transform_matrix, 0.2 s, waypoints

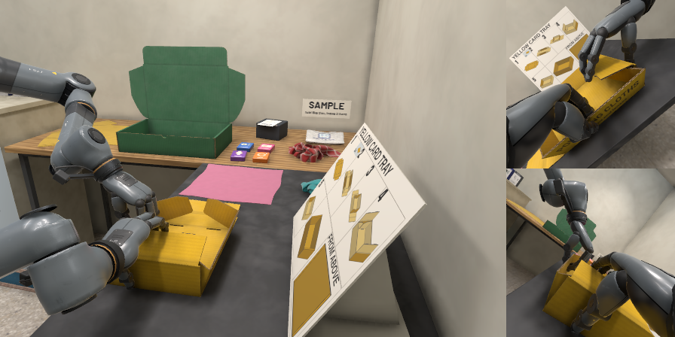R 542 -59 55, 13 56 -82, 21 79 58, 96, tips 16 -8 123, 29 106 123, 6 103 125, -18 102 121. L 510 57 37, 7 -3 -100, -93 35 -8, 0, tips 17 -39 123, 24 -53 124, 6 -52 123, -13 -50 120. Base. Camera 721 -630 444, 7 93 -35, 100 -7 1
right matrix: -0.968 0.213 0.135 0.542 0.252 0.788 0.562 -0.059 0.014 0.577 -0.816 0.055; gripper: 0.096; thumb: 0.016 -0.008 0.123; index: 0.029 0.106 0.123; middle: 0.006 0.103 0.125; ring: -0.018 0.102 0.121
left matrix: -0.354 -0.933 0.070 0.510 -0.935 0.353 -0.033 0.057 0.006 -0.077 -0.997 0.037; gripper: 0.000; thumb: 0.017 -0.039 0.123; index: 0.024 -0.053 0.124; middle: 0.006 -0.052 0.123; ring: -0.013 -0.050 0.120
base: 0.000 0.000 0.000

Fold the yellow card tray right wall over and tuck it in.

right matrix: -0.967 0.216 0.133 0.542 0.253 0.791 0.556 -0.066 0.015 0.572 -0.820 0.051; gripper: 0.093; thumb: 0.017 -0.008 0.123; index: 0.028 0.099 0.126; middle: 0.006 0.102 0.125
left matrix: -0.354 -0.933 0.060 0.509 -0.935 0.353 -0.032 0.058 0.009 -0.068 -0.998 0.032; thumb: 0.020 -0.062 0.113; index: 0.023 -0.036 0.116; middle: 0.006 -0.048 0.121; ring: -0.013 -0.049 0.120
